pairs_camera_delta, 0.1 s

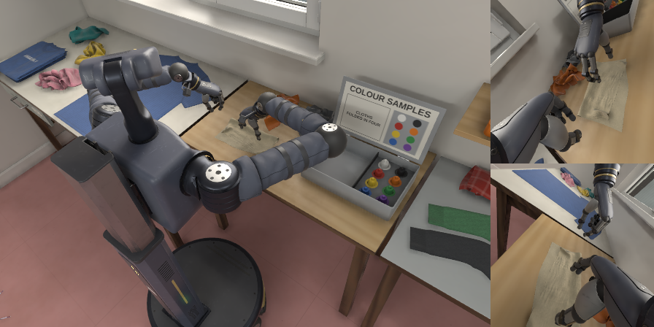R 21 -130 1374, 10 65 75, -62 -55 56, 84, tips 15 -3 124, 24 95 125, 6 97 126, -10 40 66, -21 39 59. L -123 -230 1441, 13 65 74, -98 22 -2, 9, tips 15 -30 124, 15 -64 125, 6 -44 74, -10 -40 66, -21 -39 59. Base. Camera 1006, -11 -66 -75

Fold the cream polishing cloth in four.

R: position x=-8 y=-8 z=+12 rotation rx=-0.7 ry=-4.1 rz=-4.7 grip=-8 thumb thumb_x=+0 thumb_y=+3 thumb_z=+0 index index_x=+0 index_y=-5 index_z=+0 middle middle_x=+1 middle_y=-4 middle_z=+0 ring ring_x=+0 ring_y=+0 ring_z=+0 little little_x=+0 little_y=+0 little_z=+0 | L: thumb thumb_x=+0 thumb_y=+0 thumb_z=+0 index index_x=+0 index_y=+0 index_z=+0 middle middle_x=+0 middle_y=+0 middle_z=+0 ring ring_x=+0 ring_y=+0 ring_z=+0 little little_x=+1 little_y=+0 little_z=-1 | base forward=+0 left=+0 turn_left=+0.0
